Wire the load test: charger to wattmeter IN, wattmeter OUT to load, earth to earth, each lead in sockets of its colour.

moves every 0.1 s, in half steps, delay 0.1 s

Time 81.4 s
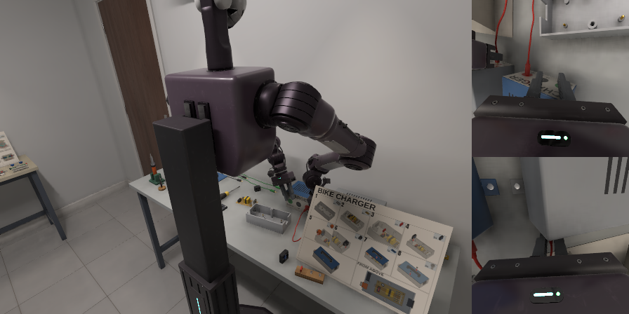C524 R586696485536593489570465437012e583590432 L548688519524587456430547554028e470586538

R517500517
R520500520
R521500521
R522498524
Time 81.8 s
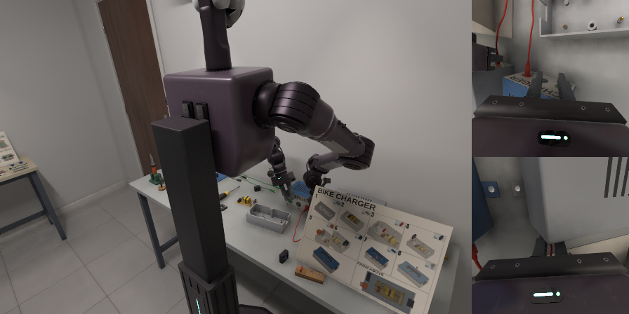C524 R587696486536593490570466437012e583590433 L548688519524587457430547554028e471586538

R500500500501500498500
R500500500504500498500
hold
R500500500
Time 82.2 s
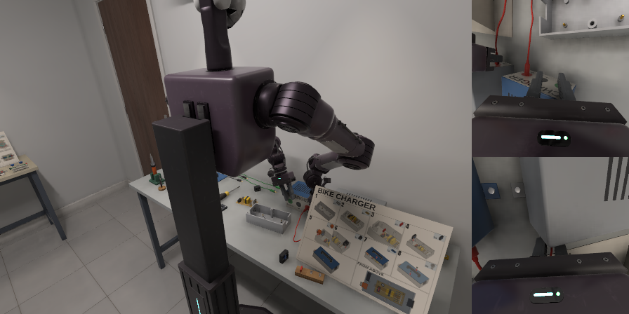C524 R587696486536593489570466437012e583590433 L549688520524587456430547554028e471586538

hold
hold
R498500499504498495500
R495500496504498495516
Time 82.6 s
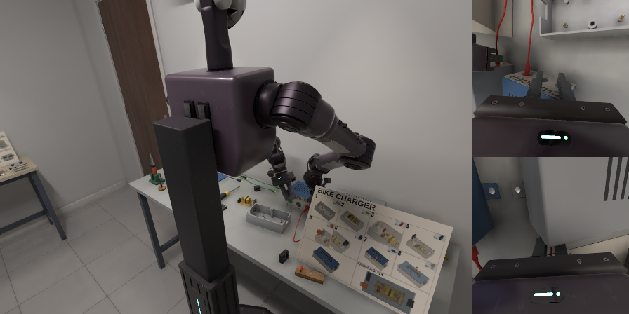C524 R587696486536593490570466437012e583590433 L549688520524587456430547554028e470586538

hold
hold
hold
hold
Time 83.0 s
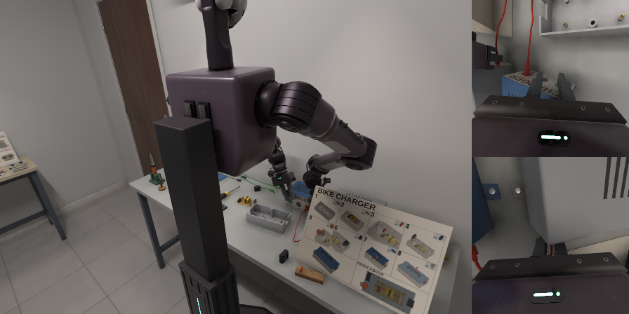C524 R587696486538592491570466437017e584590432 L549688520524587456430547554028e470586538

hold
R500494497 L498496499
R501474498 L497478497
R500450500 L495456496
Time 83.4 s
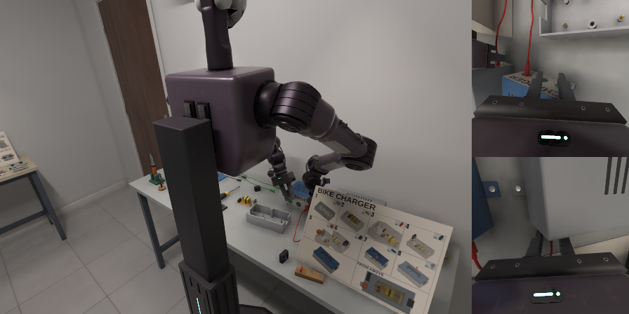C524 R587696486538592492570466437028e584590431 L549688520524587456430547554028e470586538

R498428499 L494434495504502498500
R498412499 L490420496511504496500
R500404500e524464505 L492414503522506496500
R499406502e532434525 L493416508531508495500
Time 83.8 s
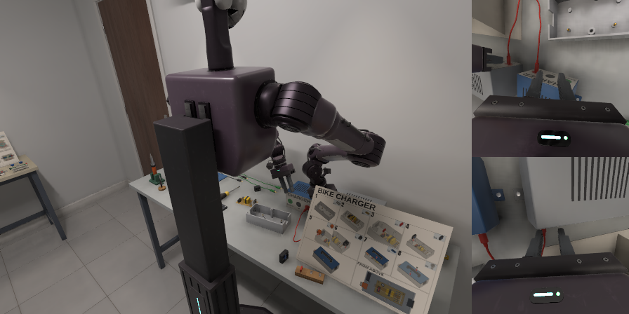C524 R587681486538592492570466437028e588586429 L548674519525588460432545557028e462582544

R500402503499500502500e537392545 L495414512536512494500
R501400498e533368550 L494410516541514496500
R501398496e521372540 L493408518544514495500
R501396496e511382528 L493408515544514495500
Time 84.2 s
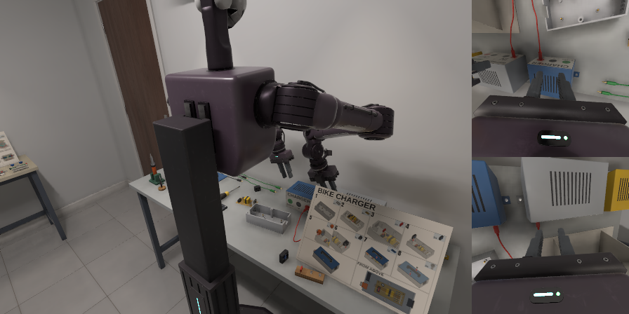C524 R587660487537592493570467437028e596565436 L546655522526595483439530573028e458572549

R500396497500502500500e504390517 L494410513541514498500e522448514
R500398497502504501500e500398503 L495416512537512500500e535440509
R498422496519514506500e509410468 L496434510531510501500e532440506
R494454492541526514500e527438423 L496456507523506501500e529446506
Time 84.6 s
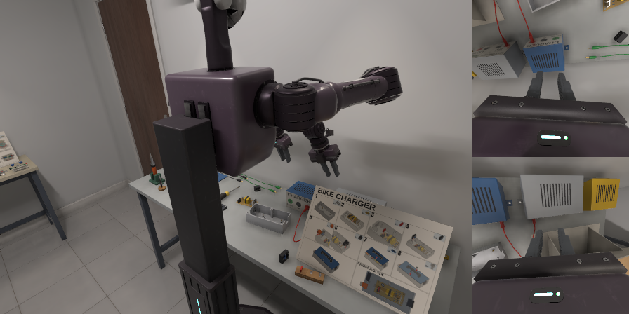C524 R587637487537593493569467436028e598540438 L545635526529595511447506585028e461560553

R491472489548530521500e533476394 L499474502513504500500e517466502
R491480489547530522500e531508384 L500490497
R491486492538526520500e520518404
R493490496527518515500e509514431
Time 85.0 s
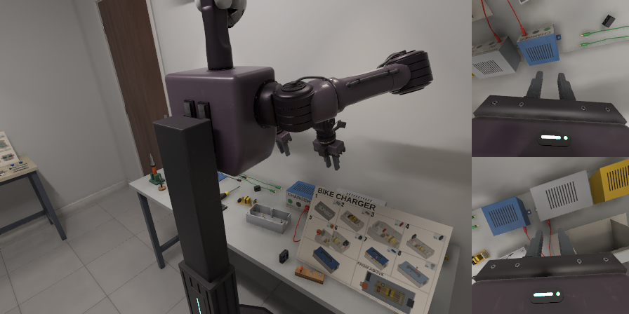C524 R586629485526595518555501417028e604533417 L545629527529594520451497587028e465553553

R494494500515510507500
hold
hold
hold
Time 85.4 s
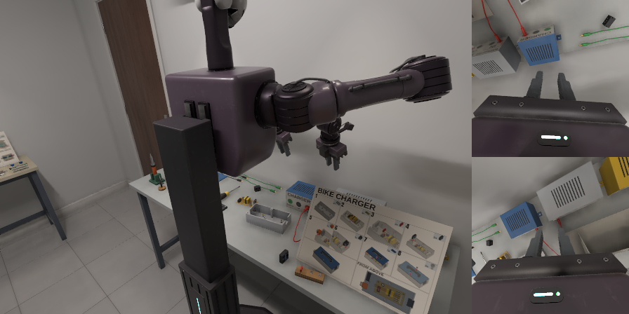C524 R585628485522594528547515413028e605534407 L545629527529594520450497587028e465553553

hold
hold
R497498497
R496498499 L497498497
